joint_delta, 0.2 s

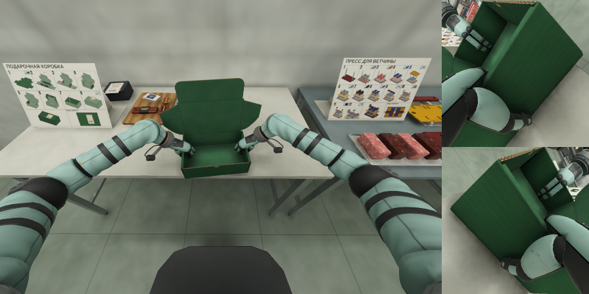R joints 57 41 -48 81 109 -73 -41, 541 -101 822, 15 2 -99, -7 100 0, 4, tips 13 33 103, 17 49 104, 3 50 104. L joints 50 49 -46 91 104 -69 -34, 522 149 821, 15 2 -99, -7 100 1, 9, tips 13 -28 105, 17 -51 105, 3 -49 106. Torso joints 229. Base. Head 0 43. Camera 149 0 1347, 63 0 -78, 0 -100 0

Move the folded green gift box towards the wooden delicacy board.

R499498500497499501497496t502521490i500486494m500495498 L499498500496500500497496t500497498i500503500m500502500 B500500500
